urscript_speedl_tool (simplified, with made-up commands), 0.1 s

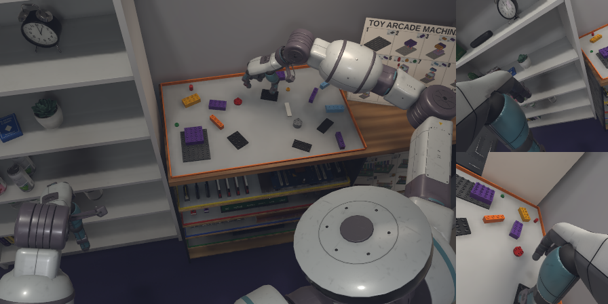R 115 1094 1004, 6 99 11, -95 2 31, 43, tips 21 14 153, 21 102 154, 8 54 93. L -370 908 406, 0 100 0, 47 0 -88, 119, tips 21 14 152, 30 -130 154, 6 -130 154. Camera 1183, 0 83 55, 100 0 0

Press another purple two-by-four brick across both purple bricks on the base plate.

right: speedl(in_tool([-0.212, -0.060, 0.039, -0.16, -0.11, -0.73]), a=5)
right: rq_move(162)
right: set_thumb([0.000, 0.000, 0.000])
right: set_index([0.000, 0.000, 0.000])
right: set_middle([0.000, 0.000, 0.000])
left: speedl(in_tool([-0.001, 0.001, 0.000, 0.00, 0.00, 0.00]), a=5)
left: rq_move(0)
left: set_thumb([0.000, 0.000, 0.000])
left: set_index([0.000, 0.000, 0.000])
left: set_middle([0.000, 0.000, 0.000])
